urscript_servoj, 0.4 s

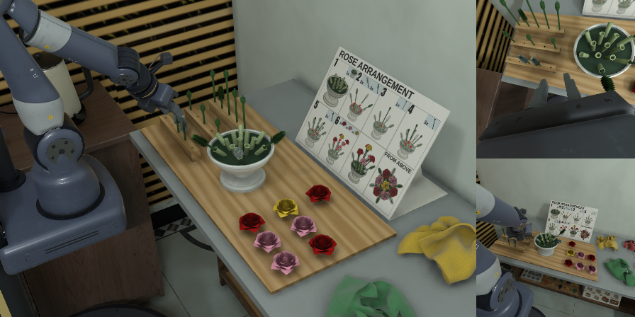R joints -2 -3 133 35 22 -56, 366 56 1039, 52 23 -83, 46 -89 4, 34. Torso joints 543. Base. Camera -77 -1223 1841, 35 73 -58, 88 -47 -6
servoj([-0.0275, -0.0519, 2.3139, 0.6154, 0.3792, -0.9766])
rq_move(177)
set_torso([0.543])
set_base([0.000, 0.000, 0.0000])

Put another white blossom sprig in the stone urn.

servoj([-0.1546, 0.2027, 2.1424, 0.7213, 0.4351, -1.2261])
set_base([0.000, 0.000, 0.0001])
